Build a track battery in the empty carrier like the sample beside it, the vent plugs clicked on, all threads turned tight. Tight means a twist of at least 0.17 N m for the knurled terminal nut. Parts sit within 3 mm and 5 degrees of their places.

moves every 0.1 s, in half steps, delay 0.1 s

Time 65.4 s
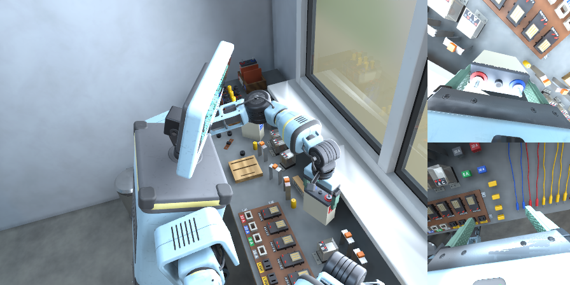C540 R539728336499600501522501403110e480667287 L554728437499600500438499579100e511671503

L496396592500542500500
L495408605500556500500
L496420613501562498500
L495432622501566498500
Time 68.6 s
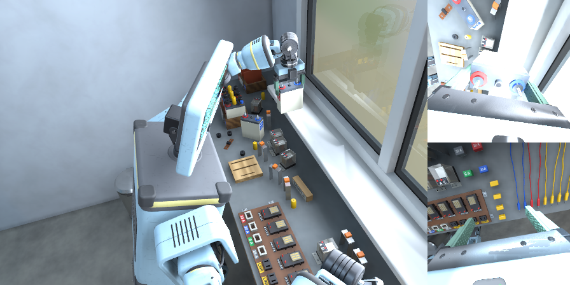C540 R539728339499600501522501402110e479667290 L550700554501600500598499521100e475667557

B500515500
B500518500
B500520500
B500522500
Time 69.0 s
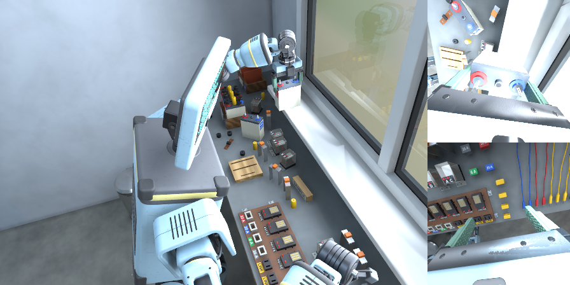C540 R538728344499600501522501402110e478667295 L548700560501600500598499521100e474667563

B500524500
B499526500
B499528500
B500530500
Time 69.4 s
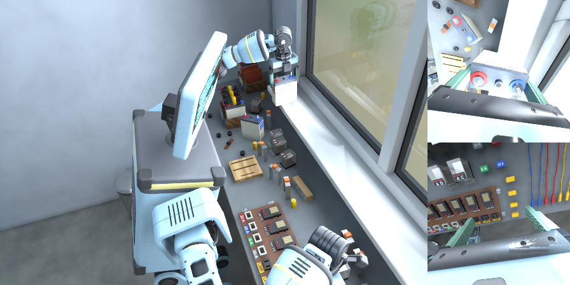C540 R535728356499600501522501402110e475667308 L546700571501600500598499521100e470667576

B500532500
B500533500
B500535500
B500536500
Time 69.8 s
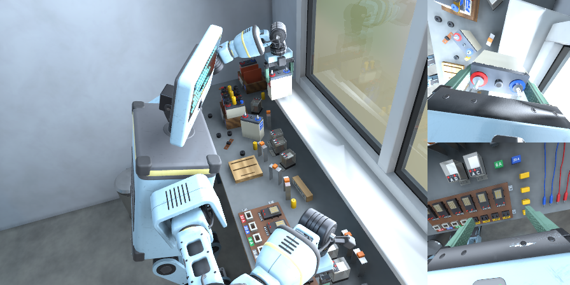C540 R532728370499600501522501402110e472667322 L542700585501600500598499521100e467667590

B500537500
B499537501
B499538501
L498490496 B500539500
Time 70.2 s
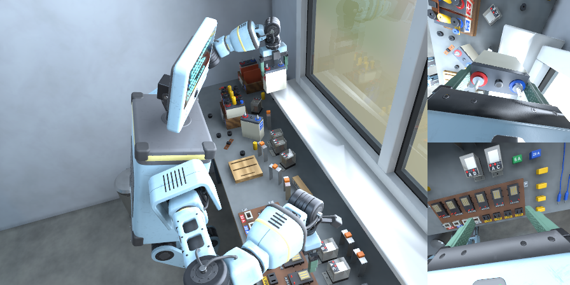C540 R529728384499600501522501403110e469667334 L539700599501600500598499521100e464667601

B500540499
B500540500
B500540500
B500540500
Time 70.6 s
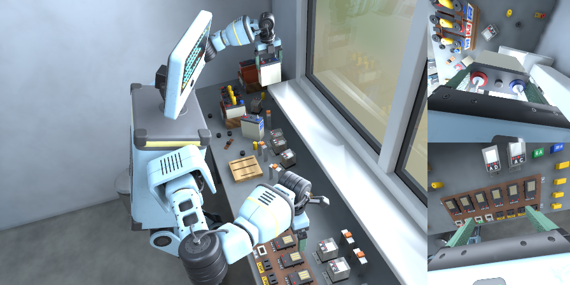C540 R524728403499600501522501403110e464667355 L534700618501600500598499521100e459667623

B500540500
B499540501
B499539500
B500538500
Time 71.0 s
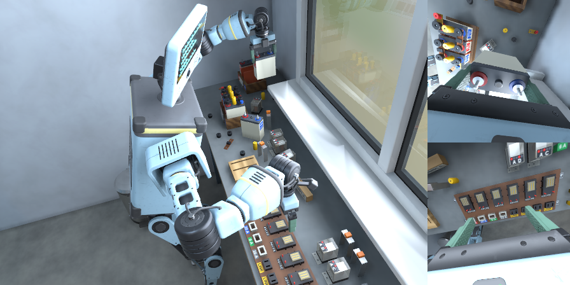C540 R520728420499600501522501403110e460667372 L530700635501600500598499522100e455667639

B500537500
B500537500
B500536500
B500534500
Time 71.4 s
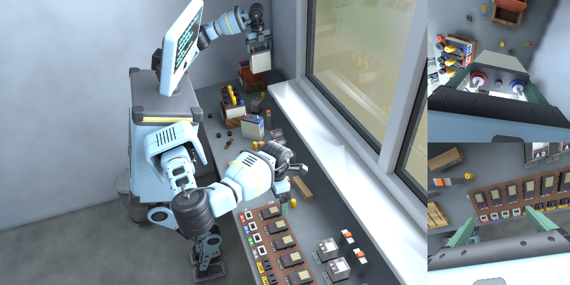C540 R517728435499600501522501403110e457667387 L527700651501600500598499521100e452667655

B500532500
B500531500
B499529500
B499527500
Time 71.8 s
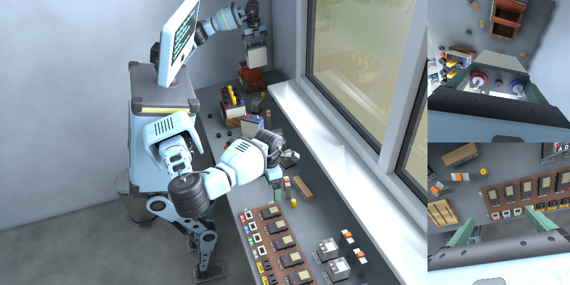C540 R514728447499600501522501403110e454667398 L524700663501600500598499521100e449667665

B500525500
B500523500
B500521500
B500519500
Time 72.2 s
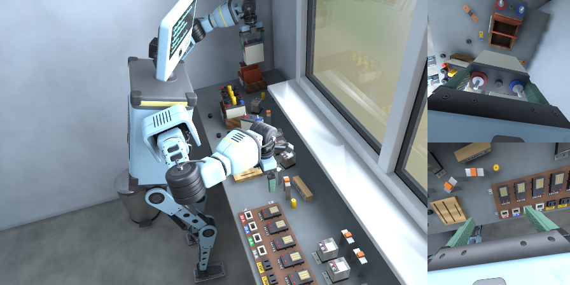C540 R511728458499600501522501403110e452667408 L521700674501600500598499521100e447667676

B500517500
B500514500
B500512500
B500509500
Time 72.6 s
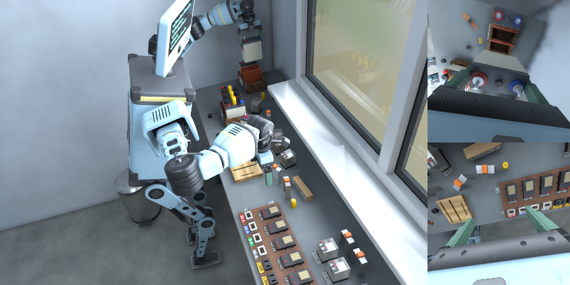C540 R509728466499600501522501403110e450667417 L519700682501600500598499521100e445667684

B500506500
B500504500
hold
hold
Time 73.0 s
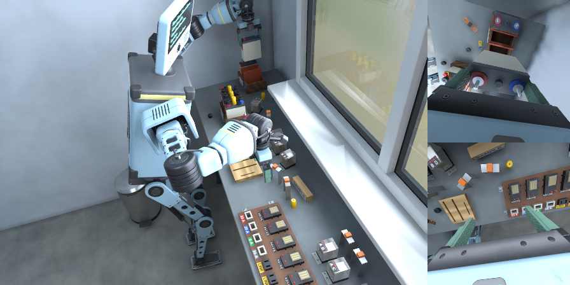C540 R509728468499600501522501403110e449667418 L519700684501600500598499521100e444667686

hold
L499510497
L500534500
L502568504
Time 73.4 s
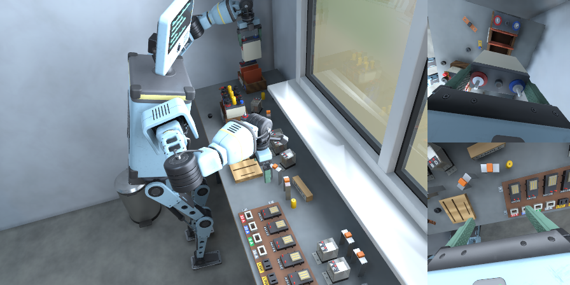C540 R509728468499600501522501403110e449667419 L519703684501600500598499521100e444669687

L502586504499500502500
L502574501
L501544498
L499514497
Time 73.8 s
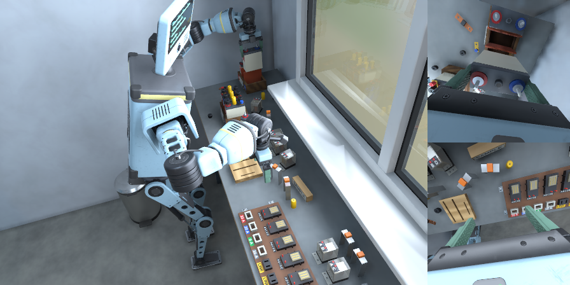C540 R509728468499600501522501403110e449667419 L520721685500600500598500521100e443677689

hold
hold
hold
hold
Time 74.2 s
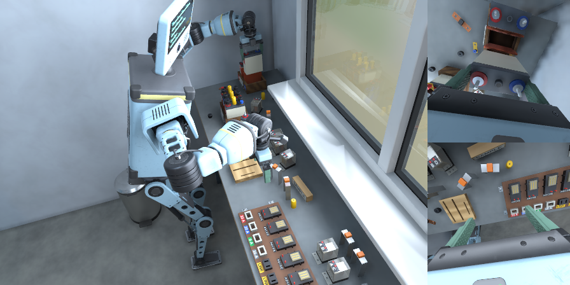C540 R509728468499600501522501403110e449667419 L520722684500600500598500521100e443677689

L498494499
L498498499
L498508499
L500518500
L500534500
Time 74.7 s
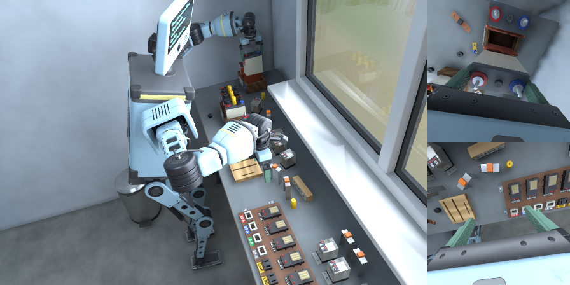C540 R509728468499600501522501403110e449667419 L520726685500600500598500521100e443679690

L498544499
L498546499
L498544499
L498546499
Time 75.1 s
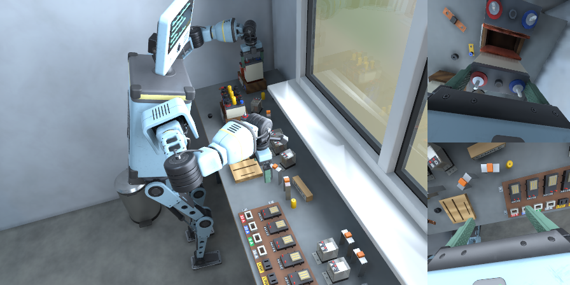C540 R509728468499600501522501403110e449667419 L520736685500600500598500521100e442682690

L498548499e502516501
L498544499e500514500
L498534499e500512500
L498518499e503506499
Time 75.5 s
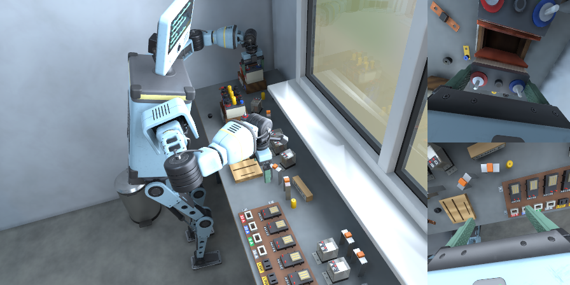C540 R509727468499600501522501403110e449667419 L520748685500600500598500521100e442687691

L498508499e503504499
Le500498500
hold
hold
L498500499500502500510
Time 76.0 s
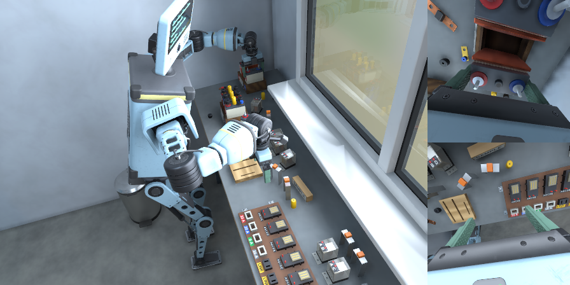C540 R509728468499600501522501403110e449667419 L520750685500600500598500521100e443688691

hold
hold
hold
hold
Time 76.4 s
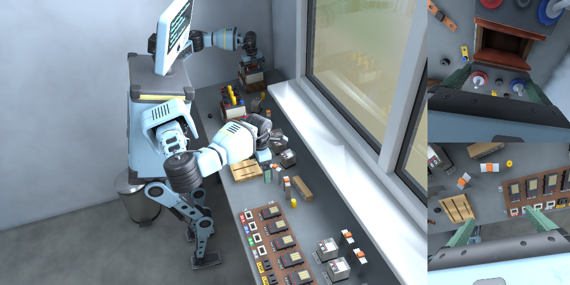C540 R508728468499600501522501403110e449667419 L520750685500600500598500521110e443688691

L500502500
hold
hold
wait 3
L501498503
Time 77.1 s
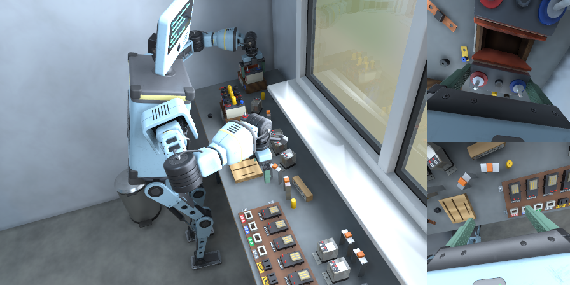C540 R508728468499600501522501403110e449667419 L520751685500600500598500521110e443688691

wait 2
L500500500
hold
L500498500
L500486500
L500468500
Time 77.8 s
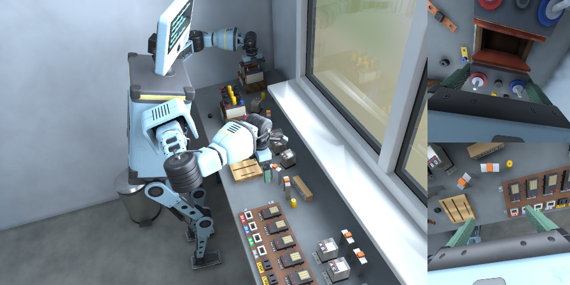C540 R508728468499600501522501403110e449667419 L520750685500600500598500521110e443688691

L499442490
L498422476
L494420446500498500500
L490430416500494500500
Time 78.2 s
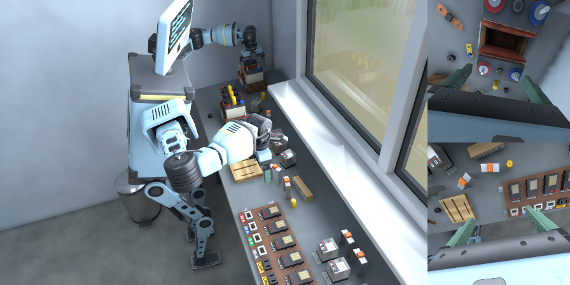C540 R508728468499600501522501403110e449667419 L519737681501600500598500521110e442682691

L489446390500478500500e510470490
L488460380500458500500e522470482
L488474380499440502500e523476481
L487482385499428502500
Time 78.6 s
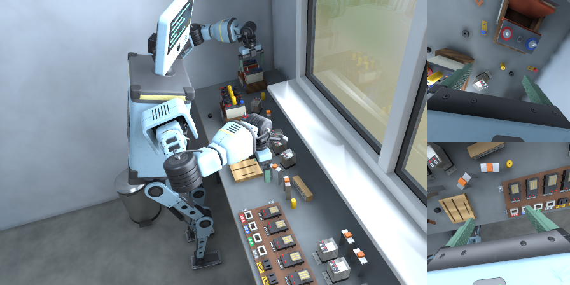C540 R508728468499600501522501403110e449667419 L517727661501600500593499537110e444678689

L488490387500422500500
L488490387498418499500
L488494387498418499500e539472460
L488498387500418500500e540466454
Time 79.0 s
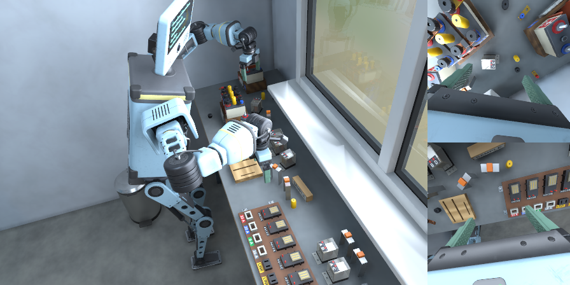C540 R508728468499600501522501403110e449667419 L513724633500600500552500585110e454672680

L486502386499418502500e543472449
L487506385497416501500
L488508383498414499500
L488514383500412500500
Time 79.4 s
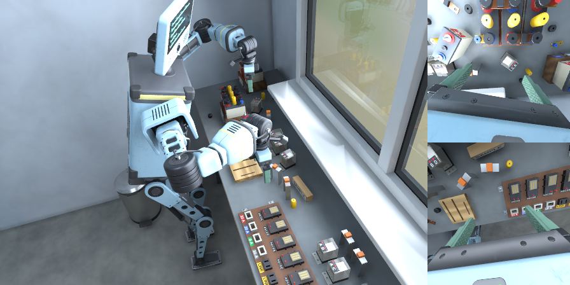C540 R509728468499600501522501403110e449667419 L510724608500600500494500600110e464667667

L488524380500410500500
L488536387500412500500
L489546397498414499500e537500422
L491546426498432499500e526500439
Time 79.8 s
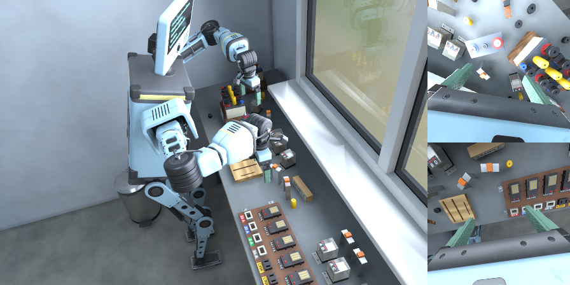C540 R508728468499600501522501403110e449667419 L507731583499600501434499575110e474666650

L495536456500456500500e516508463
L498520483500476500500e508510486
L500508496e502504497
hold
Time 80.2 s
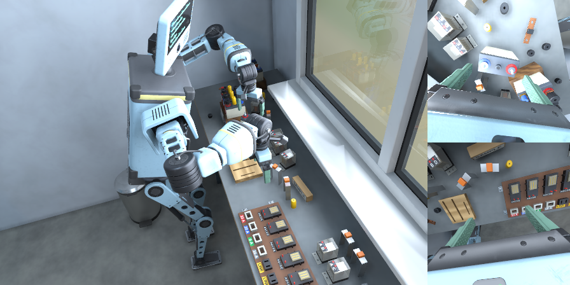C540 R509728468499600501522501403110e449667419 L507737575500600500415499552110e476667644

hold
hold
hold
L498504499
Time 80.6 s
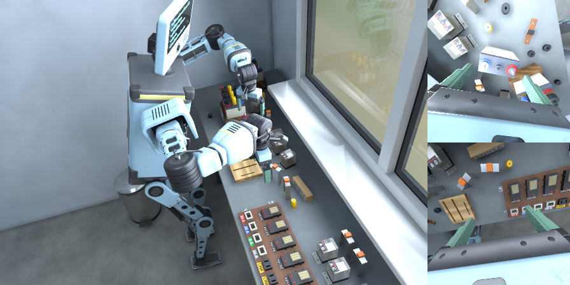C540 R509728468499600501522501403110e449667419 L507737575500600500415500553110e476667644

L498510499
L499522497498500499500
L499532497
L500540500
